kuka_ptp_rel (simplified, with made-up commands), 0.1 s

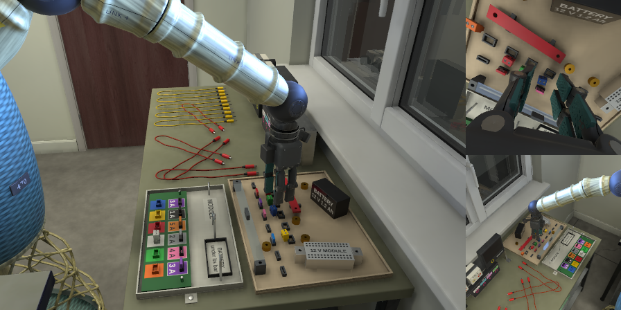R joints 136 -14 25 82 -10 -53 1, 783 139 80, 0 0 -100, 54 -84 0, 38. Torso joints 488. Base. Camera 804 -604 620, -15 84 -51, 98 18 0

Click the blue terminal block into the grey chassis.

GRIP(28.1)
